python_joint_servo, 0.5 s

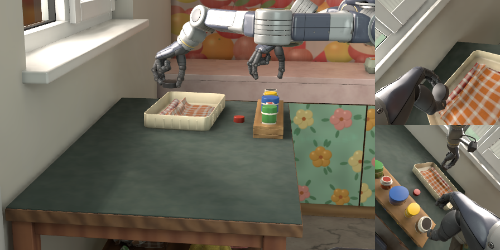R joints 39 73 -77 134 49 -99 68, 369 -83 909, 0 1 -100, 97 25 0, 64, tips 15 7 124, 24 86 125, 6 86 125, -10 40 66, -21 39 59. L joints 19 92 -92 65 72 -53 32, 667 40 903, 6 -2 -100, -93 36 -6, 41, tips 15 -17 124, 24 -73 125, 6 -73 125, -10 -43 56, -22 -42 51. Torso joints 479. Base. Camera 368 1914 1278, 12 -96 -26, -99 -13 0
right.servo_j([0.683, 1.275, -1.340, 2.339, 0.864, -1.734, 1.181])
right.gripper.move(0.064)
right.move_thumb(0.015, 0.007, 0.124)
right.move_index(0.024, 0.086, 0.125)
right.move_middle(0.006, 0.086, 0.125)
right.move_ring(-0.010, 0.040, 0.066)
right.move_little(-0.021, 0.039, 0.059)
left.servo_j([0.337, 1.599, -1.599, 1.139, 1.252, -0.926, 0.558])
left.gripper.move(0.041)
left.move_thumb(0.015, -0.017, 0.124)
left.move_index(0.024, -0.073, 0.125)
left.move_middle(0.006, -0.073, 0.125)
left.move_ring(-0.010, -0.043, 0.056)
left.move_little(-0.022, -0.042, 0.051)
torso.move(0.479)
base.move(0.000, 0.000, 0.000)

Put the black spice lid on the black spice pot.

right.servo_j([1.019, 1.222, -1.315, 2.381, 0.947, -1.618, 0.913])
right.move_index(0.024, 0.087, 0.125)
left.servo_j([0.388, 1.634, -1.606, 1.458, 1.152, -1.006, 0.796])
left.gripper.move(0.026)
left.move_thumb(0.018, -0.050, 0.115)
left.move_index(0.022, -0.057, 0.121)
left.move_middle(0.005, -0.057, 0.120)
left.move_ring(-0.010, -0.044, 0.056)
left.move_little(-0.021, -0.041, 0.051)
